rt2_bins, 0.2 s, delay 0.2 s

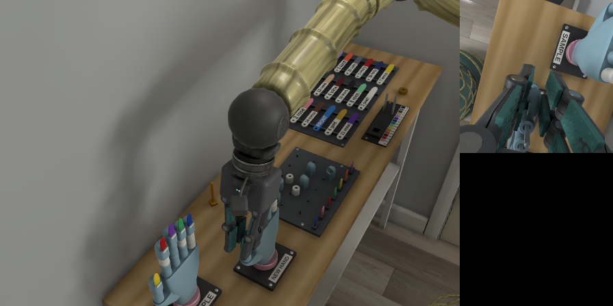R 460 448 146, -5 21 -98, 97 23 0, 17. Camera 106 793 791, 55 -50 -67, -70 -72 -3

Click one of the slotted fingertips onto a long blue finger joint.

0 128 128 123 128 128 128 255
